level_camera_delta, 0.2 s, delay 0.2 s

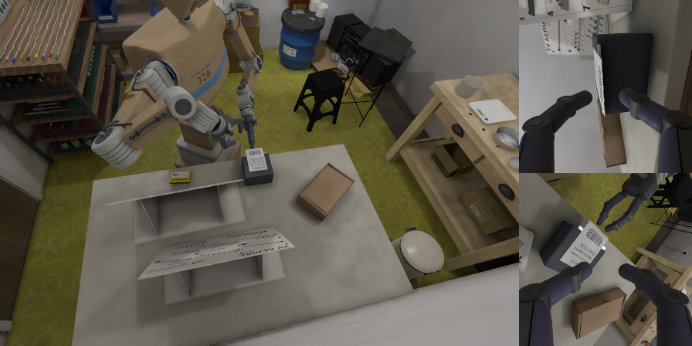R -43 723 593, 38 83 41, 48 -56 68, 27, tips 0 -22 146, 0 22 146. L 20 897 691, 18 16 -97, -2 99 16, 28, tips 0 23 146, 0 -22 147. Base. Camera 973, 5 85 52, 100 -6 0

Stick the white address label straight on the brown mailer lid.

R500500500500500500501t500500500i500500500 L505500478500500500501t500501500i500500500 B500500500
